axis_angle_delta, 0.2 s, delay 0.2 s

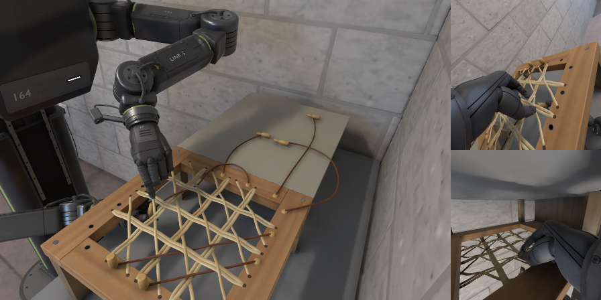R 437 -68 854, 76 -19 63, 49 80 -35, 0, tips 12 33 104, 13 48 105, 6 38 53, -9 35 48, -18 35 43. L 438 -52 917, 20 -12 -97, -77 59 -23, 10, tips 13 -24 105, 13 -55 106, 5 -37 63, -8 -33 55, -18 -33 50. Base. Camera 731 -315 1261, -39 73 -56, 87 49 3

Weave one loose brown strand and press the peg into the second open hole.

right position: 0.0 -2.4 0.1; rotation: -0.31 -0.66 0.69 0.9; gripper: 0.0; thumb: 0.1 0.8 -0.3; index: 0.1 -0.7 -0.2; middle: 0.0 0.0 0.0; ring: 0.0 0.0 0.0; little: 0.0 0.0 0.0
left position: -0.1 -2.7 -1.3; rotation: -0.03 -1.00 -0.01 0.4; thumb: 0.0 0.0 0.0; index: 0.0 0.0 0.0; middle: 0.0 0.0 0.0; ring: 0.0 0.0 -0.1; little: 0.0 0.0 0.0
